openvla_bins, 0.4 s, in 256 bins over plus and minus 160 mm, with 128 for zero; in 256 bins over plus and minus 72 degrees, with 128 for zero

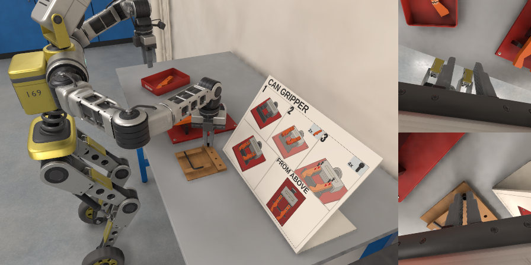R 32 33 996, 0 80 60, 99 7 -9, 8. L -209 -285 1164, 1 80 60, 51 52 -69, 34. Base. Camera 657, 0 -80 -60

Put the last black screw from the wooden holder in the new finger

127 111 118 128 118 120 13 128 128 128 128 128 128 78 128 128 128
